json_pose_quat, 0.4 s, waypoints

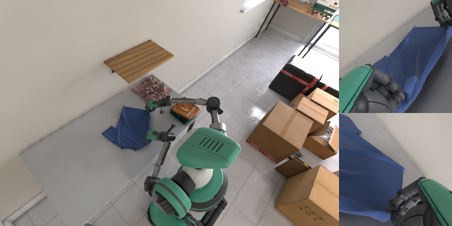R 654 -206 47, 15 9 -98, 85 49 17, 0, tips 13 50 120, 25 54 125, 4 58 126, -13 50 122, -28 52 109. L 457 -35 91, 18 4 -98, -96 -21 -18, 0, tips 17 -53 119, 25 -55 125, 4 -55 124, -13 -51 122, -27 -52 109. Base. Camera 46 407 1225, 33 -49 -80, -73 -67 11
{"right": {"position": [0.654, -0.206, 0.047], "rotation": [0.043, 0.498, 0.863, 0.077], "gripper": 0.000, "thumb": [0.013, 0.050, 0.120], "index": [0.025, 0.054, 0.125], "middle": [0.004, 0.058, 0.126], "ring": [-0.013, 0.050, 0.122], "little": [-0.028, 0.052, 0.109]}, "left": {"position": [0.457, -0.035, 0.091], "rotation": [0.072, -0.775, 0.625, -0.058], "gripper": 0.000, "thumb": [0.017, -0.053, 0.119], "index": [0.025, -0.055, 0.125], "middle": [0.004, -0.055, 0.124], "ring": [-0.013, -0.051, 0.122], "little": [-0.027, -0.052, 0.109]}, "base": [0.000, 0.000, 0.000]}

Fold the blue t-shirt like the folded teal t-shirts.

{"right": {"position": [0.642, -0.215, 0.036], "rotation": [0.015, 0.486, 0.873, 0.036], "thumb": [0.019, 0.071, 0.108], "index": [0.020, 0.037, 0.117], "middle": [0.005, 0.047, 0.120]}, "left": {"position": [0.439, -0.049, 0.061], "rotation": [0.032, -0.785, 0.618, -0.027], "thumb": [0.020, -0.070, 0.109], "index": [0.020, -0.038, 0.117], "middle": [0.004, -0.047, 0.121]}}
